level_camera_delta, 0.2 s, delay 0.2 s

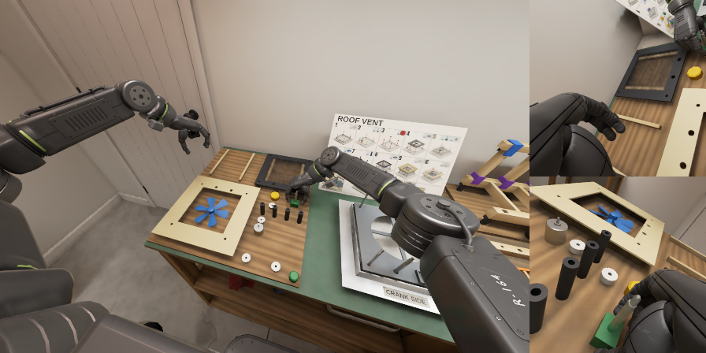R 114 508 417, -7 97 -25, -96 0 26, 24, tips 13 14 105, 13 65 105, 5 36 62, -8 34 55, -18 33 50. L -218 318 480, 1 100 0, -77 1 -64, 47, tips 12 -10 105, 20 -69 105, 6 -69 105, -9 -34 56, -18 -33 49. Base. Camera 543, 0 68 73, 100 0 0

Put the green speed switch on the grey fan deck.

R498501500500500500492t500505500i500496500m500500500r500500500l500500500 L500500500500500500501t500500500i500500500m500500500r500500500l499500500 B500500500
